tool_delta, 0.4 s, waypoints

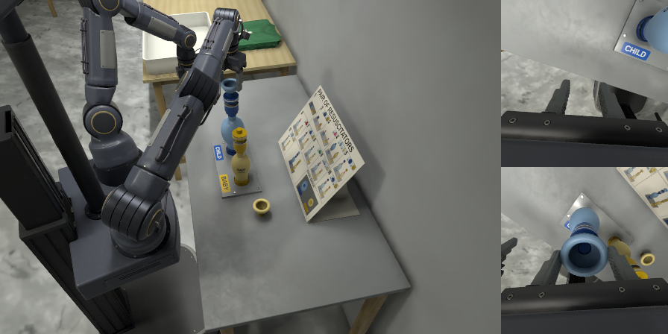R -78 700 1078, 0 100 0, 83 0 -56, 67. L -236 807 1192, 0 100 0, 44 0 -90, 42. Base. Camera 1749, -1 72 70, 100 1 0

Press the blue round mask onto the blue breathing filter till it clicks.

R499500506500500500487 L500500500500500500500 B500500500
